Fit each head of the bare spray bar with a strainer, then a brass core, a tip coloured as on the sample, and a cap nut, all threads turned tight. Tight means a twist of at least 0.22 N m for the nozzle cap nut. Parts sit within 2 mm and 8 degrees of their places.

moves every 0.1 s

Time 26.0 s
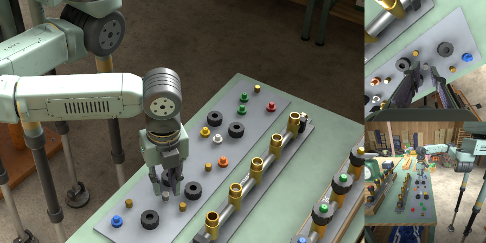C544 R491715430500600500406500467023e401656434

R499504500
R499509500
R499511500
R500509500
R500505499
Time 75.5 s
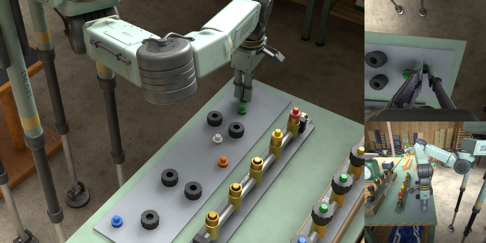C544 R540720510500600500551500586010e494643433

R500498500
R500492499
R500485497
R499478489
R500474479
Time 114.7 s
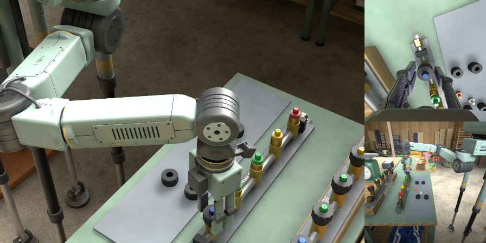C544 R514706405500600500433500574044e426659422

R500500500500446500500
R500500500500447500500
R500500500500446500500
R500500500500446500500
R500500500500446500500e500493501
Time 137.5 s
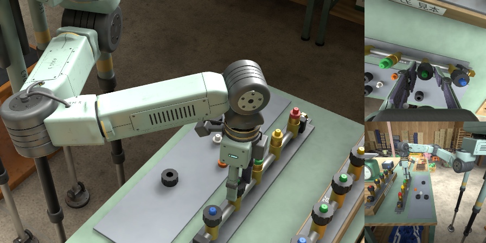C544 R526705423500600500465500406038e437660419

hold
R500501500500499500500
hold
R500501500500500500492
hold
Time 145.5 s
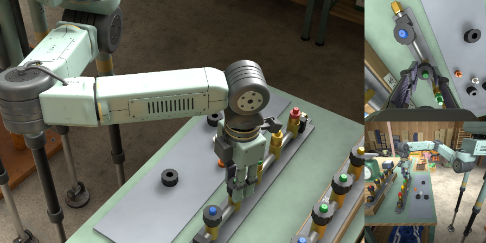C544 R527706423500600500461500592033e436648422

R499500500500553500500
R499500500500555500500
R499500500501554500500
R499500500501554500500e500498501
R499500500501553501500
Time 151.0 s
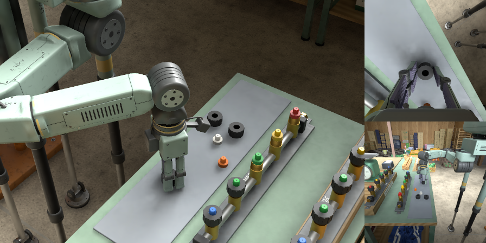C544 R493722443500600500467500594038e405670430

hold
hold
hold
R500498500500500499492
R500493500
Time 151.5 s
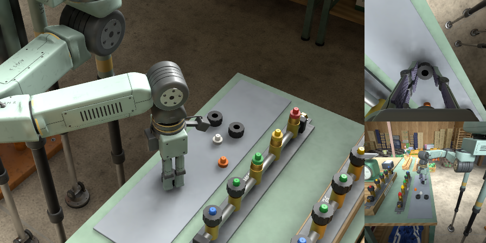C544 R493721443500600500467500594033e404670430

R502487500500499500500
R510481499500490501500
R520476498501477500500
R529475498501464500500e531475487
R536475498500454500500e539476485
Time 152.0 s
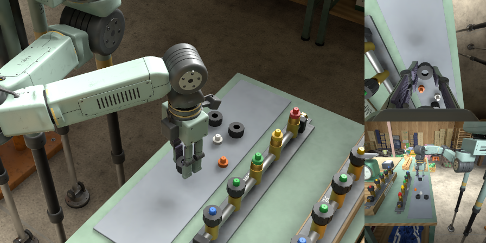C544 R504709442500600500431500572033e413662426

R540475497499449500500e543476487
R540477497500449500500e541479490
R541476497500448499500e542483492
R540478497500450499500e539481496
R542480497500449499500e541488496
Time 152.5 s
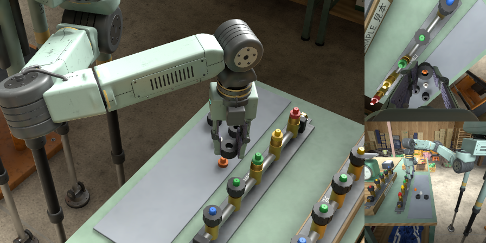C544 R526696441500600500401500484033e437651421

R542484497500448499500e541490498
R533496497499448499500e531492500
R521505498499450499500e521503499
R510508499500460499500
R503508500500471500500
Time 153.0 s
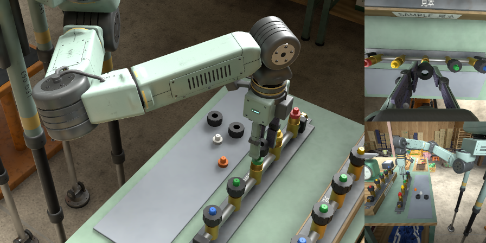C544 R539696440500600500448501415033e452651420

R499504500500485500500
hold
R500500500500499500500
hold
R500500500
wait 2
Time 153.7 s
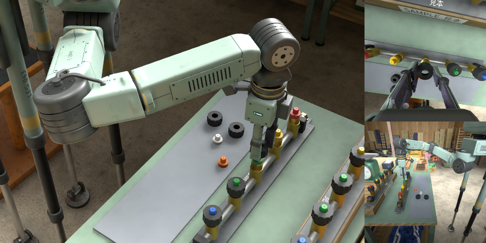C544 R539696440500600500456500410033e452652419

R500506500500500500504
R500512500
R500514500
R499514500
R499511500
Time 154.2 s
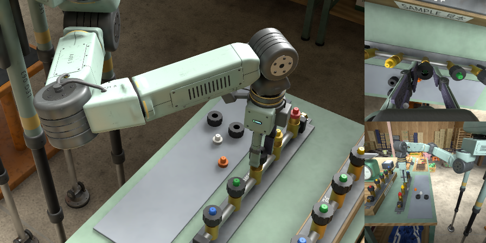C544 R539702440500600500456500410033e452655419

R500508500
R500505500
R500503500500502500500
R500502500500514500500
R500502500500528500500
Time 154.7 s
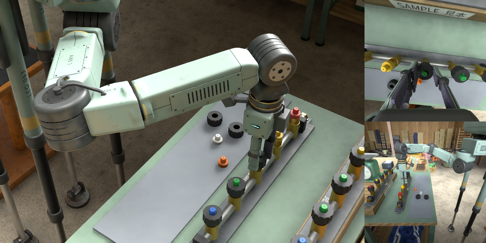C544 R539704440500600500448500414033e452655419

R500502500500541500500
R500502500500551500500
R500502500500554500500
R500502500500556500500
R500502500500555500500
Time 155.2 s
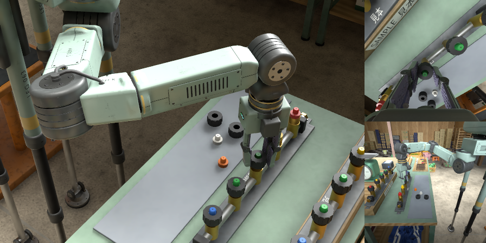C544 R539704440500600500401500488033e451650420

R500502499500556500500
R500502499500555500500
R500502499500555500500
R500502499500556500500
R500502499500557500500e500497501
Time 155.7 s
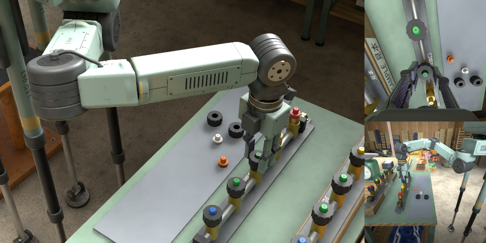C544 R539704440500600500439500579033e450641422

R500502499500556500500
R500502499500555500500e500501500
R499502499500555500500e500504499
R499502499500556500500
R499502499500556500500e500502499
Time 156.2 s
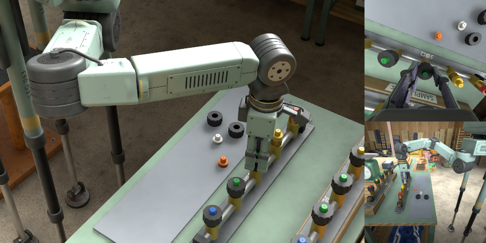C544 R539704440501600500538500593033e450641423

R499502499500556501500e502503499
R499502499501556501500e500498501
R499502500500556500500e500503499
R499502500500555500500
R499502500500555500500e500500500
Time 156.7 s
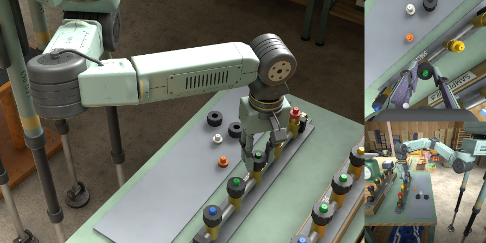C544 R539704440500600500599500515033e450641423

R499502500500549500500e499506498
R499502500501537500511
R499502500501511500500
R500501500500482500500
R500499500500462500500
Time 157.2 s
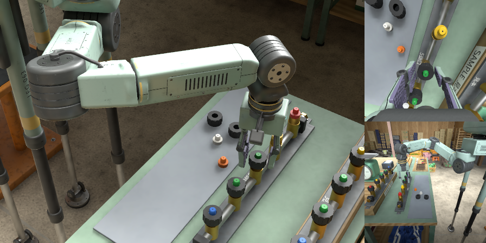C544 R539705440500600500595500470044e450643422

R500500500500451500500
R500500500500448500500
R500500500500446500500
R500500500500447500500e502516496
R500500500500447500500
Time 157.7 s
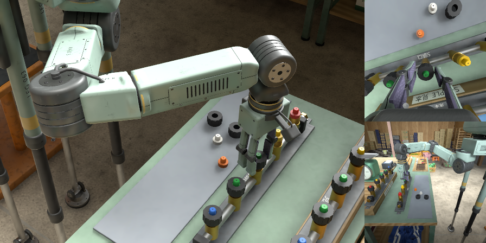C544 R539705440500600500574500567044e451650420

R501500500500447500500
R500500500500447500500
R500500500500448500500
R500500500500447500500
R500501500500448500500
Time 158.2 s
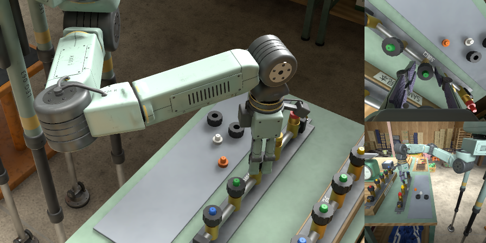C544 R539705440500600500483500599044e452657419

R500500500500447500500e501501500
R500500500500447500500e499494501
R500500500500446500500
R500500500500447500500
R500500500500447500500e499499500
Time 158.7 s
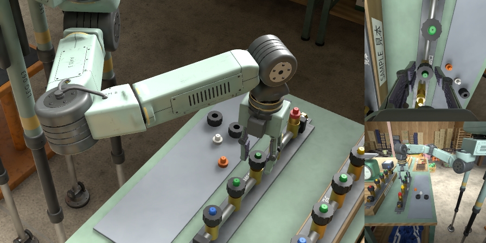C544 R539705440500600500408500538044e452658418

R500500500500447500500e498493501
R500500500500448500500
R500500500500448500500
R500500500500447500500e500505499
R500500500500447500500e499493501
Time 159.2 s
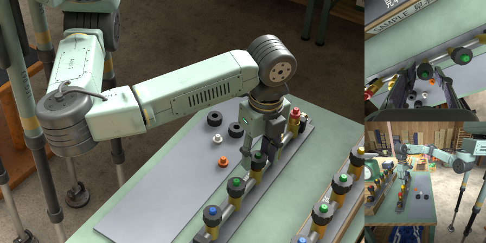C544 R539705440500600500419500442044e452658418

R500500500500448500500
R500500500500454500500
R500500500500461500484
R500500500500474500500
R500500500500489500500
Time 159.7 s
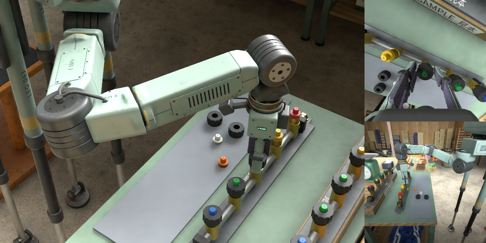C544 R539705440500600500483500401037e452659418

R500500500500496500500
hold
hold
R500501500500514500492
R500501500500530500500
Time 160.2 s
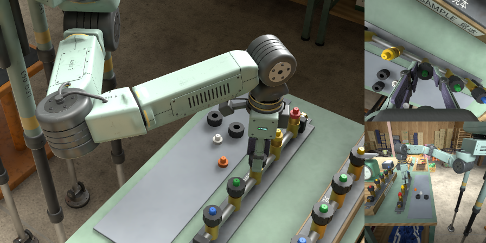C544 R539705440500600500484500401033e452659418

R500501500500542500500
R500501500500550500500
R500501500500554500500
R500501499500554500500
R500501499500554500500
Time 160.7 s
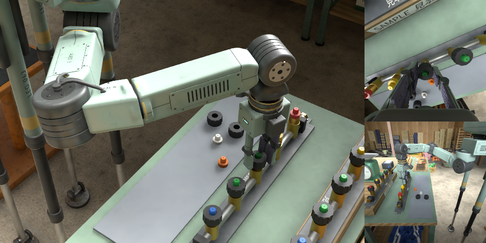C544 R539705440500600500409500458033e451654419

R500501499500555500500
R500501499500554500500
R500501499500555500500
R500501499500555500500e498482505
R500501499500555500500
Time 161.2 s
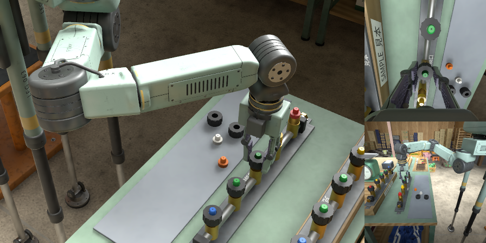C544 R539705440500600500419500558033e450646421

R499501499500554500500
R499501499500555500500e500494502
R499501500500555501500e502500500
R499501500500554501500
R499501500500554500500e499503499
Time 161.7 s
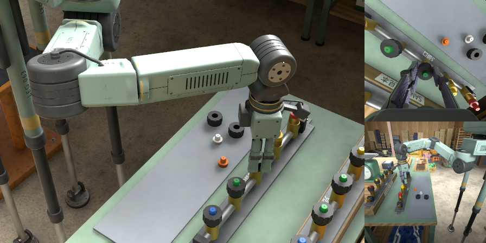C544 R539705440500600500508500600033e450641423

R499501500500555500500
R499501500501556500500e500497501
R499501500500555500500e500504499
R499501500500555500500
R499501500501556500500e500501500
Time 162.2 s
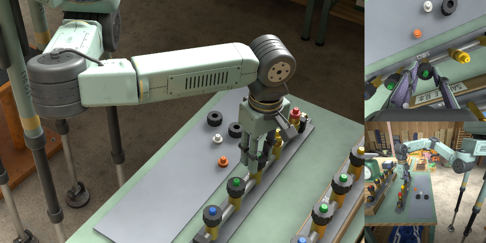C544 R539705440500600499590500543033e450641423

R499501500501556500500e500502499
R499501500501553500500e500497501
R499501500500548500500e500504499
R500500500500538500511e500509497
R500500500500509500500
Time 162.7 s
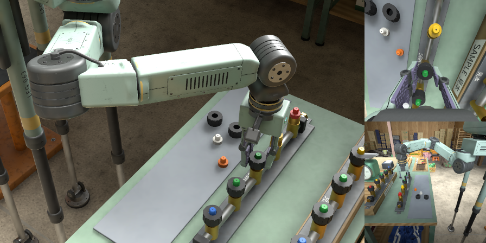C544 R539705440500600500589500454035e450642422

R500500500500480500500
R500501501500460500500
R500500500500450500500
R500500500500446500500
R500500500500446500500
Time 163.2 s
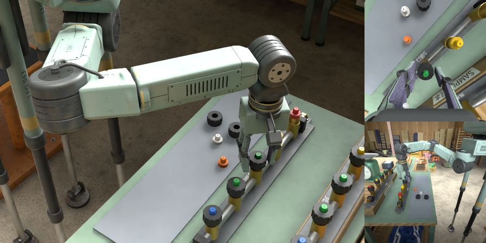C544 R539705440500600500597500524044e450648420

R500500500500445500500e502517496
R500500500500445500500
R500501500500446500500
R500500500500446500500
R500500500500446500500
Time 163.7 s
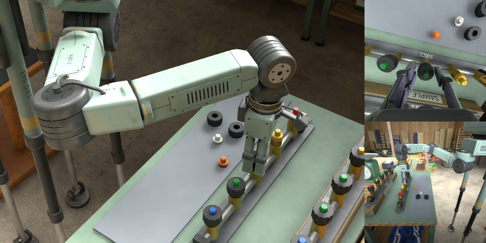C544 R539705440500600500539500592044e451656419

R500500500500446500500
R500500500500447500500
R500500500500446500500e500494501
R500500500500446500500
R500500500500446500500
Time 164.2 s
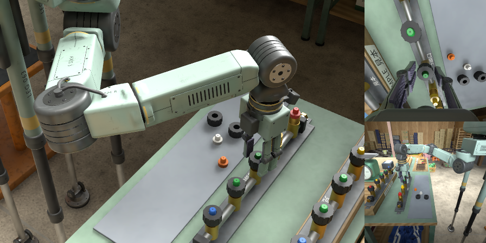C544 R539705440500600500432500573044e452657419

R500500500500447500500e501506499
R500500500500446500500e498493501
R500500500500445500500
R500500500500446500500
R500500500500446500500
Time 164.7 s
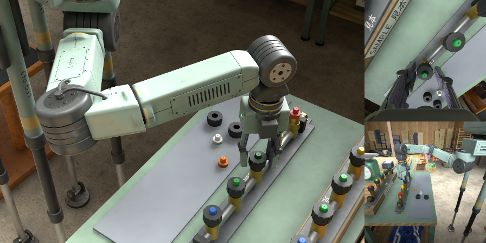C544 R539705440500600500401500490044e452658418

R500500500500447500500e499493501
R500500500500446500500
R500500500500446500500
R500501500500451500500
R500500500500459500484
